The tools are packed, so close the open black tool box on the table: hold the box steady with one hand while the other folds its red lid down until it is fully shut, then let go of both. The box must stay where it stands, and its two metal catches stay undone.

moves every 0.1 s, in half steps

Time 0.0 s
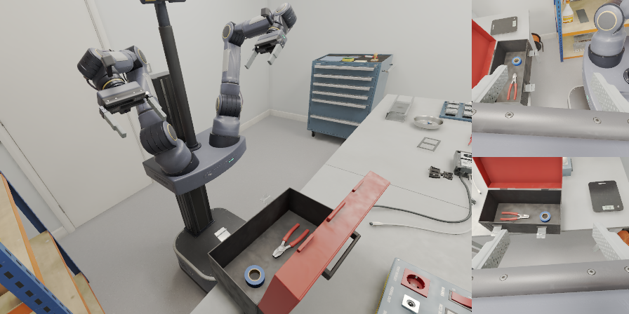C532 R436552386559563450436500424110e393523492 L517535465447559439436519574110e496514557

R500500500500500500460 L499500499500500500460
R502512496500498500460 L502506485499498496460
R506530489501496501460 L508518462496496490460
R512550481503494503500 L514532435492492483500
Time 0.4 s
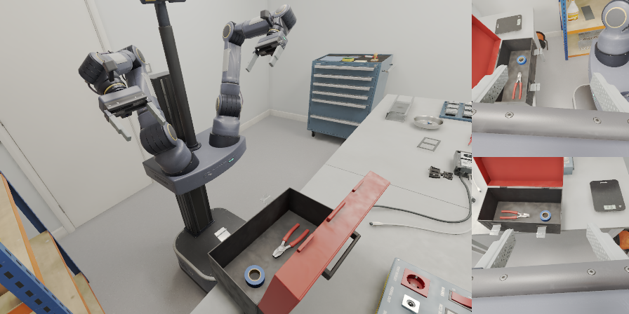C532 R437556384560564452437500422087e392522491 L518537460451560437435523573103e497513556

R516568474501490504460 L519544409491488476500
R518578472501488504460 L521548396488486473460
R517580471501488504464 L521550393487488471465
R515580472503490506500 L522550395488488473500
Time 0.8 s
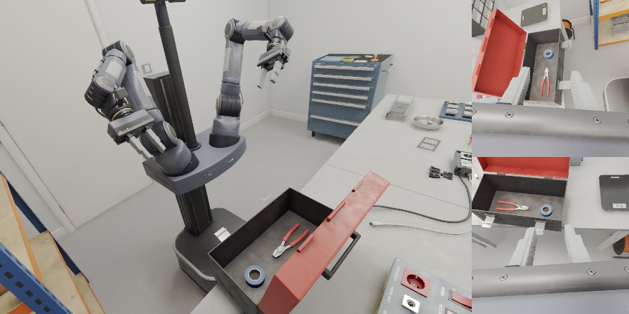C532 R441573378562566458444499417030e388517479 L522548438468562428436542565046e500511548

R515580472503490506500 L521548396488486473500
R515578472501490504500 L522548397488486473500
R514580471501490504500 L519548397488488473500
R514578471503490503500 L520548399490488474500
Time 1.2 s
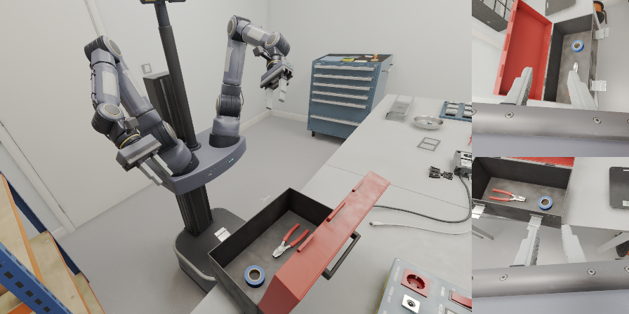C532 R444590372563569464451499413029e385512461 L527558416487561422440558555046e503508535

R515580472503490503500 L519548397488488473500
R515576472501490504500 L520546399488488473500
R516578474501490504500 L520546399487486474500
R516578474501490504500 L520546399487486474500
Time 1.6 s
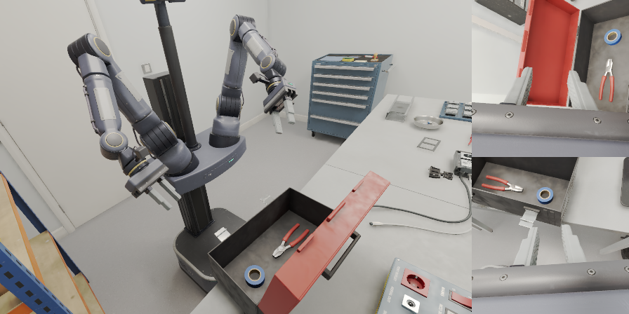C532 R447605366563571469457500410029e388509436 L530567397503556417447572546046e507507516

R518578475501490504500 L522544400490488474500
R518576475501490504500 L522542400490488474500
R519578474500490506500 L525542398488488473500
R522576477500490506500 L525542400487488471500
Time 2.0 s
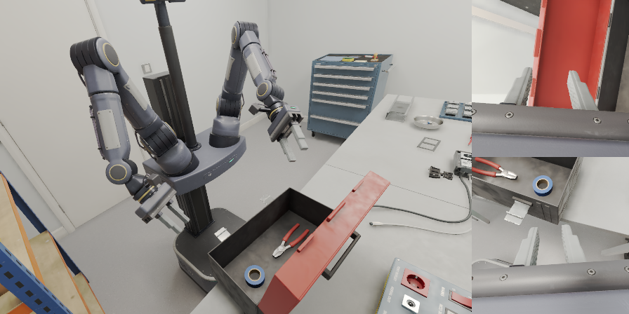C532 R452624360563574476464500407029e405510412 L536579372522546414461585535046e508512492

R526574478501490504500 L526538402487486471500
R528572480503490503500 L526536405485486473500
R527566483501490501500 L527532412487488474500
R526556487500492503500e550544442 L525526427489490477500
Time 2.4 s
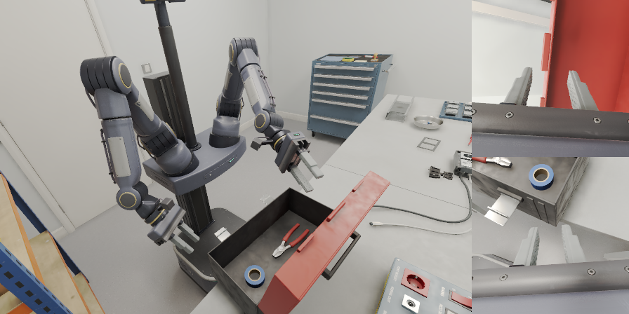C532 R457638355563576481471500404029e418520394 L541586354536534413473593525046e505523470

R522542491500494503500 L520518443492492483500
R513522496 L512508466495494489500
R506506500
L499496501
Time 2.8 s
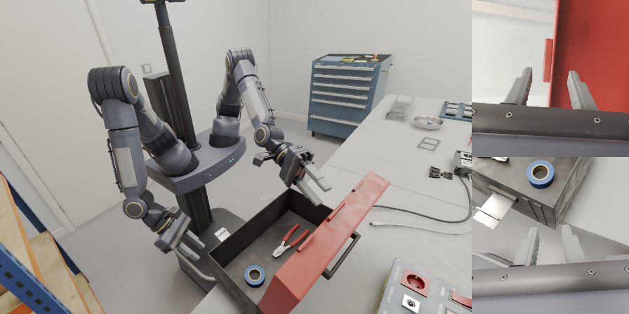C532 R460644354562576483473500404029e424525388 L543589346543527414481596521046e501530461

R498498504
L503500503
hold
L500498503
R498496504
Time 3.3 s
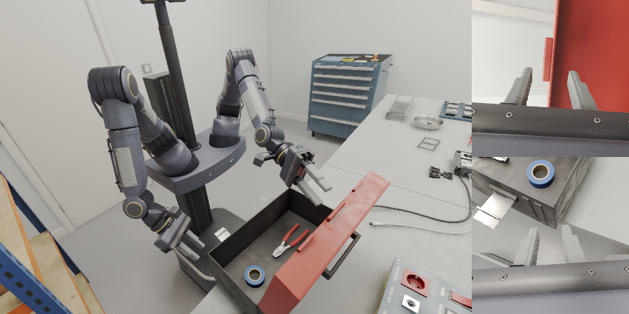C532 R460644354562577483473500404029e424525388 L544589346543527414481596521046e501530460

hold
hold
hold
R510510499500498500500 L507502488497500500489
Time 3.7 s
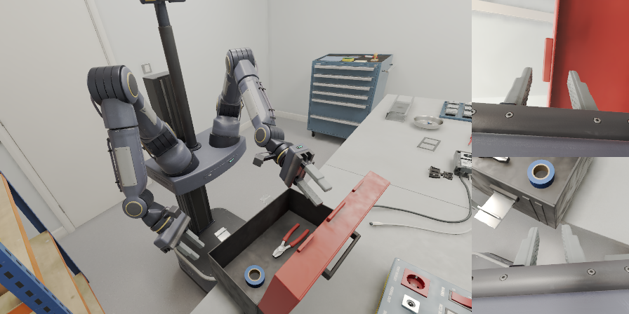C532 R460644354562577483473500404029e423524388 L544589345543527414481596521046e501530460

R521522494 L515504469497500500483
R527532491 L523510457
R527530494 L521510455
R523522498 L520510465
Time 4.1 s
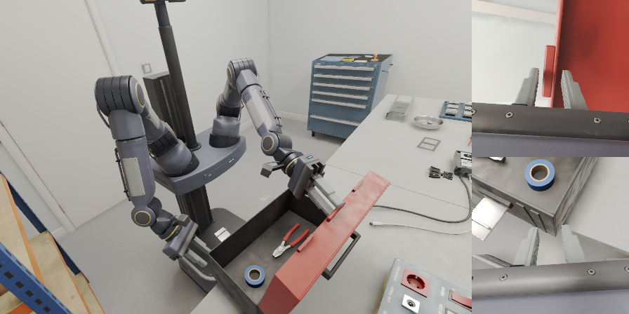C532 R465650352562577484474501403029e428530384 L548591337543526413481596520029e502538454

R517512498 L513506479500500500486
R513506499 L507500490
hold
R504498502 L500502500
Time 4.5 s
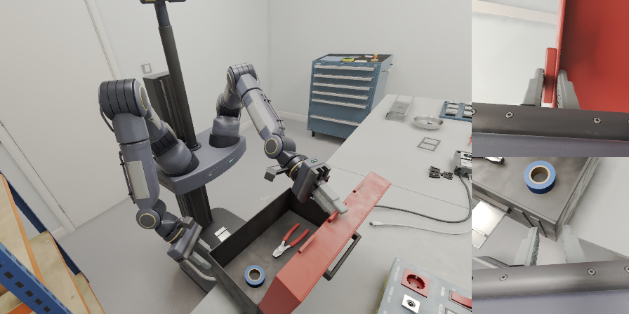C532 R468652352562577483474500403029e430532382 L550592334543526414481596520017e502541451

R501498501
hold
hold
R501498501 L488496514496500498500
L475492526494500497500
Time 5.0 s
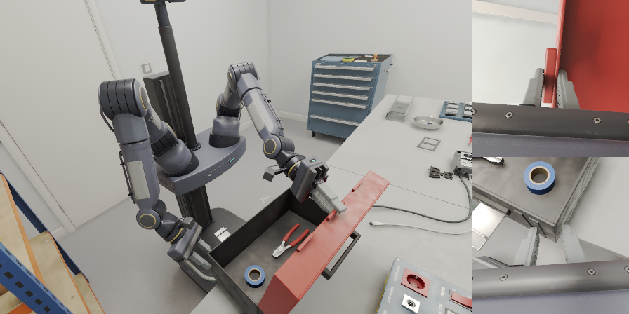C532 R468652351562577484474500403030e430532382 L549591334543525413482597519017e502541452

L460490543492500494500
L447492555492500491500
L441496560490502493500
R501498501 L440504562490502493500
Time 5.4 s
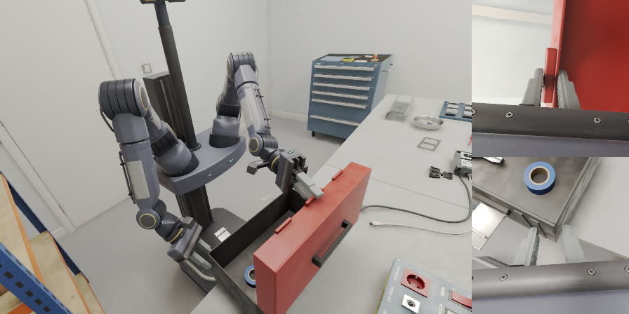C532 R468652351562577484474500403030e430531382 L539589346545514412490599511018e502533458

L440512562490502493500
L443518559490502493508
L444526558492502494500e477492502
L446532556492502494500
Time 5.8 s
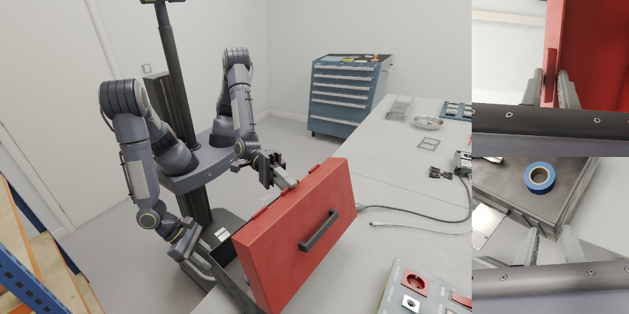C532 R468652351562577484474500403030e430532382 L527592358546503411498600502019e498530460

L449538553492502494500
L455538545493502496540
L469532531497502497540
L481514521496500498540
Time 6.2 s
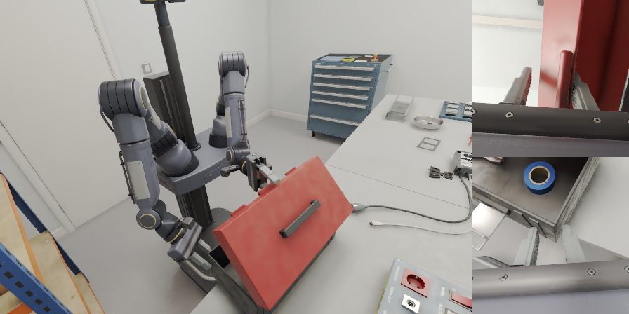C532 R468652351562577484474500403030e430532382 L519599366545497411502600498055e494532457

L490506512497500500532
hold
hold
hold
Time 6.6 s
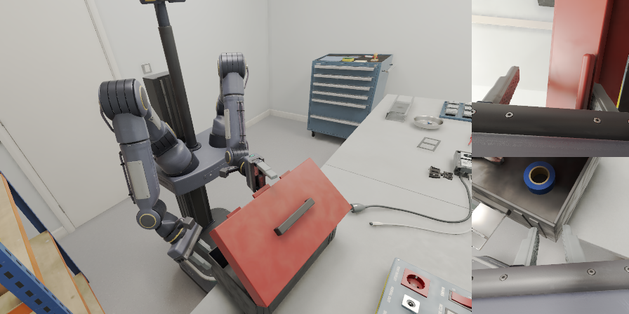C532 R468652351562577484474500403030e430532382 L519599367545496411502600497080e494533457

L498508504505500506500
L498520507515500513500
R503498503 L495534510521500519500
L494544511525500523500
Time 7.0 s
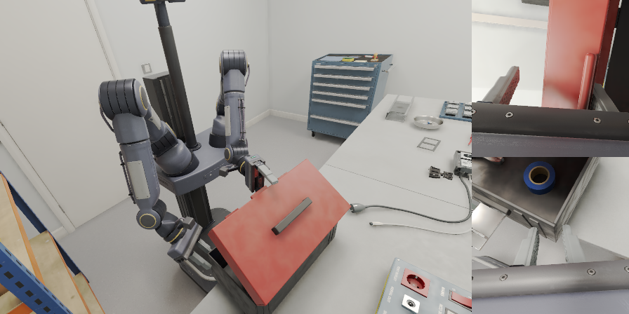C532 R468652351562577484474500403030e430532382 L518604367545508411494600506080e495531458

L490552512527500526500e505488511
L490556512527500526500
L485562516527500526500
L479560525527500526500
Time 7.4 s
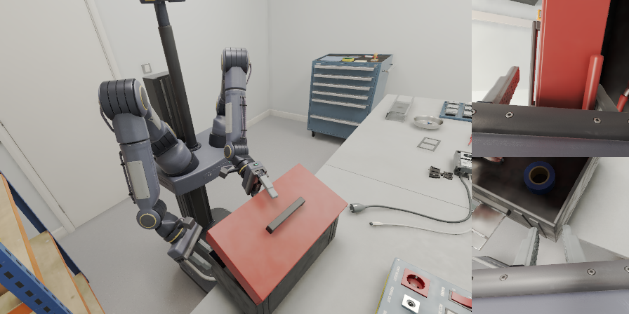C532 R468652351562577483474500403030e430531382 L515618370540537416473592528080e497529460

L462552544529500528500
R504498502 L450538558526500525500
L454528551518502516500
L468522536
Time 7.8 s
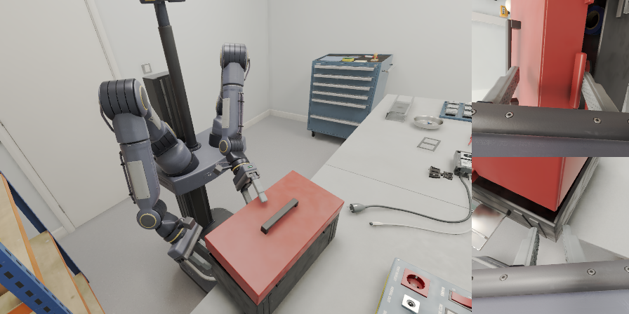C532 R468652351562577483474500403030e430532382 L507626380533555423461582542080e496526463

L484524521501500501500
L494524508
L498520504
L500510503
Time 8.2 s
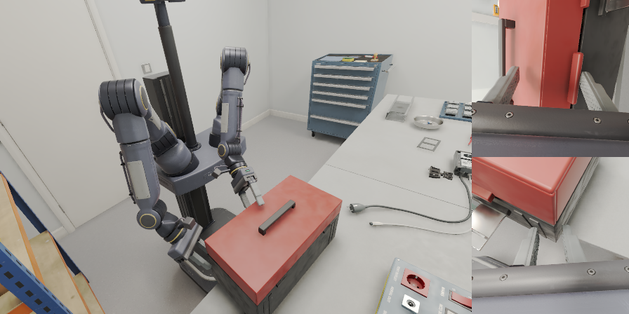C532 R468652351562577484474500403030e430532382 L505631381533555423461582542080e496529460

L500506503
hold
L500500503
L500500503e493502498
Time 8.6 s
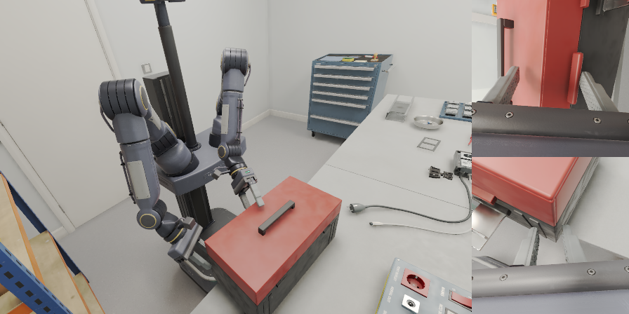C532 R468652351562577483474500403030e430532382 L505632381533555423461582542080e497530460

L500502503
L500502503
L500504503
L500504503
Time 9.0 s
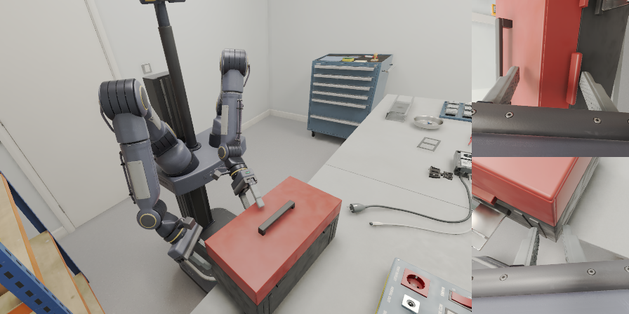C532 R468652351562577483474500403030e430532382 L505633381533555423461582542080e496530459

L500504503
L500504503
R504498502 L498508504
L498512504
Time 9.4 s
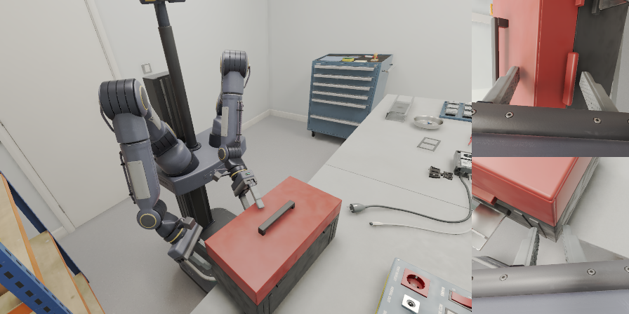C532 R468652351562577483474500403030e430532382 L505634381533555423461582542080e496531458

L498508504
hold
hold
R496488504500500500540 L495500515503500503529
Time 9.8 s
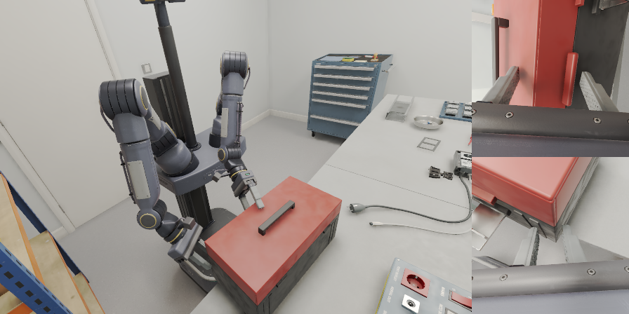C532 R468652351562577484474500403030e430532382 L505634381534553423462583541080e496532458

R486474508500500500540 L489490529
R466454513499500499540 L480474549
R450440517499500499540 L472456561500500500500
R444430516500500500540 L467448570
